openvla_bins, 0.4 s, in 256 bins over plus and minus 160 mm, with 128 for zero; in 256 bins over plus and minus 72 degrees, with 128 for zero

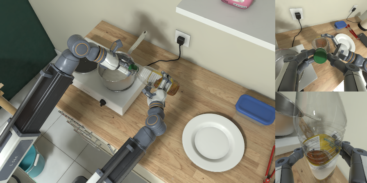R 88 -52 1059, 8 -73 68, 69 -45 -56, 74, tips 0 -46 145, 12 43 146, -12 46 147. L -24 -93 954, 72 25 65, 37 66 -66, 26, tips 0 21 145, 12 -22 146, -12 -22 146. Camera 1067, -7 -51 -86

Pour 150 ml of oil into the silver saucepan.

128 128 128 128 128 128 119 128 128 128 128 128 128 128 128 128 127 129 128 73 109 77 23 128 128 128 128 128 128 128 128 128
